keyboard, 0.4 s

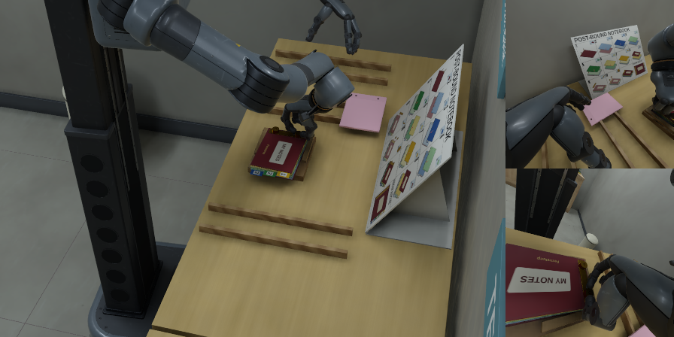R 94 1243 1497, 1 100 0, -60 1 80, 3, tips 16 31 107, 25 58 109, 6 45 64, -14 43 57. L 186 1129 1736, -25 88 -41, -90 -5 43, 96, tips 17 12 122, 29 -105 124, 6 -107 125, -18 -107 121. Base. Camera 1288, -1 67 74, 100 2 0

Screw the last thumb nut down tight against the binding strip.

R> d1 e3 x3
